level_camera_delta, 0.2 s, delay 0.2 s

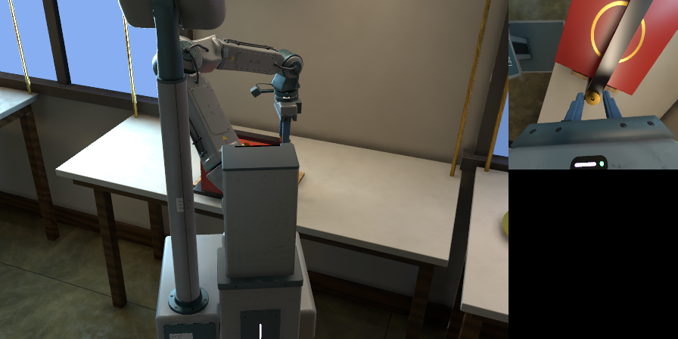R 91 740 1476, 0 100 0, -14 0 99, 35. Base. Camera 939, 0 50 87, 100 0 0

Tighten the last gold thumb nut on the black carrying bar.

R500500499500391499500 B500500500
